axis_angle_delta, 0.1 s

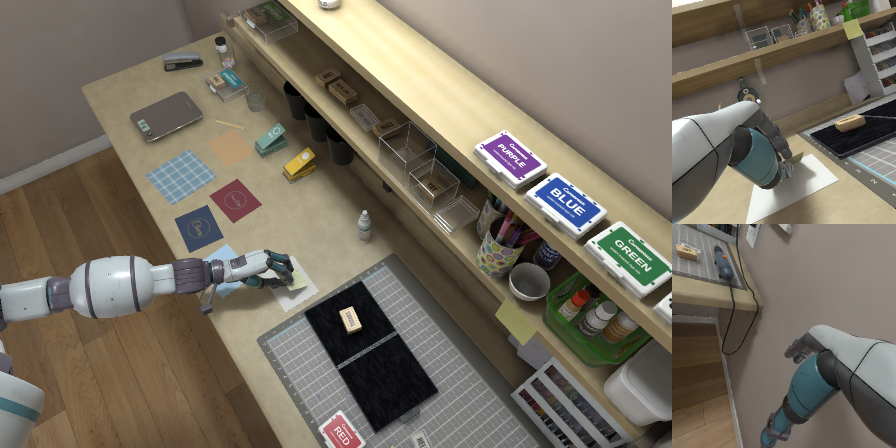R 360 -126 76, 0 0 -100, 100 0 0, 119, tips 21 -14 152, 30 130 154, 6 130 155. L 281 693 44, 62 18 -76, -60 -51 -61, 3, tips 21 -45 152, 30 -68 154, 6 -69 154. Camera 552 147 1173, -12 55 -83, 98 19 -2

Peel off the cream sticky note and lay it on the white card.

right position: 0.0 0.0 0.0
left position: 0.0 -0.1 -0.5; rotation: -0.21 0.93 0.30 10.0; gripper: 1.0; thumb: 0.0 0.4 0.0; index: 0.0 -0.3 0.0; middle: 0.0 -0.3 0.0
